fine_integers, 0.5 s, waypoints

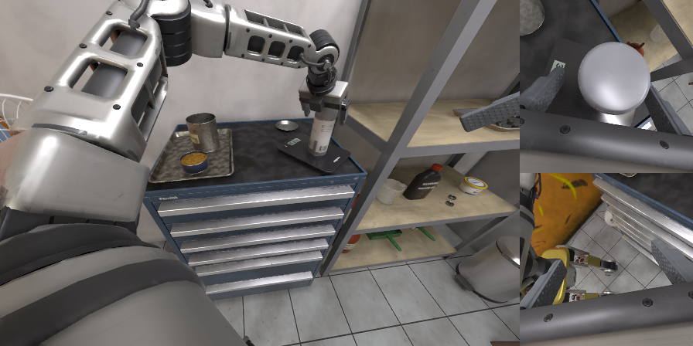R 370 -28 282, -27 70 -66, 96 21 -18, 110. L 638 241 151, 59 1 -81, 3 -100 1, 103. Camera 106 55 353, 59 50 -63, 64 -77 0
37024,-2780,28182,-15432,-17681,-4861,11000,63785,24109,15098,-29814,-503,-9729,10302

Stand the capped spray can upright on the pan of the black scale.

36998,-2793,28192,-15433,-17681,-4865,11000,59201,23958,24450,-29812,-506,-9754,11000
